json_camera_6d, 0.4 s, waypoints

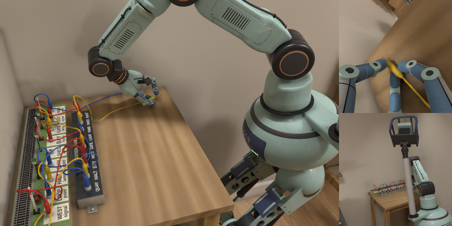R -67 -56 1160, 59 42 69, -63 77 7, 18, tips 0 -25 146, 12 6 147, -12 6 147. Base. Camera 612, 0 -83 -55
{"arm": {"position": [-0.067, -0.056, 1.160], "rotation": [0.503, 0.477, -0.721, -0.628, 0.774, 0.074], "gripper": 0.018, "thumb": [0.000, -0.025, 0.146], "index": [0.012, 0.006, 0.147], "middle": [-0.012, 0.006, 0.147]}, "base": [0.000, 0.000, 0.000]}

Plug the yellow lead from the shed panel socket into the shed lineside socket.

{"arm": {"position": [-0.068, -0.057, 1.160], "rotation": [0.503, 0.476, -0.721, -0.628, 0.774, 0.074], "gripper": 0.011, "thumb": [0.000, -0.016, 0.146], "index": [0.011, 0.006, 0.147], "middle": [-0.010, 0.006, 0.147]}, "base": [0.000, 0.000, 0.000]}
